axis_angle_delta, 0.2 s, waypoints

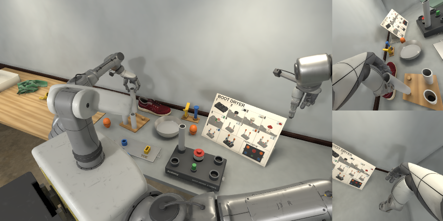R 721 -290 519, 0 0 -100, 100 -8 0, 69, tips 12 8 134, 26 93 135, 7 94 135, -11 43 71. L 665 643 243, 0 0 -100, -73 69 0, 28, tips 15 -28 134, 26 -71 135, 7 -73 135, -11 -46 61. Base. Camera -64 -377 993, 58 55 -60, 69 -73 -1

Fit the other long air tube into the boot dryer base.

right position: 0.0 0.0 0.0; rotation: -0.20 0.38 0.90 0.3; gripper: 6.9; thumb: 0.0 0.0 0.0; index: 0.0 0.0 0.0; middle: 0.0 0.0 0.0; ring: 0.0 0.0 0.0
left position: -0.2 -6.3 5.4; rotation: -0.99 0.14 0.05 0.2; gripper: 1.3; thumb: 0.2 -2.3 -0.7; index: -0.2 1.2 -0.3; middle: -0.1 1.0 -0.3; ring: 0.0 0.0 0.0
base: 0.0 0.0 0.0
